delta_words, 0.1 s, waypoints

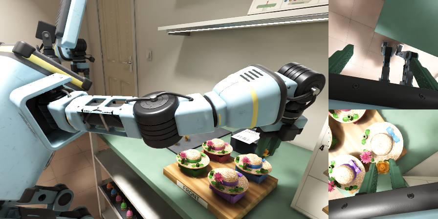R 277 274 475, -5 96 27, 98 0 20, 23. L -453 202 1071, 0 100 0, 73 0 -69, 110. Base. Camera 407, 0 31 95, 100 0 0

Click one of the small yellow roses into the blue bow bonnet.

R right 2 down 2 near 2 tipaway 0 close 23 L right 0 B500500500
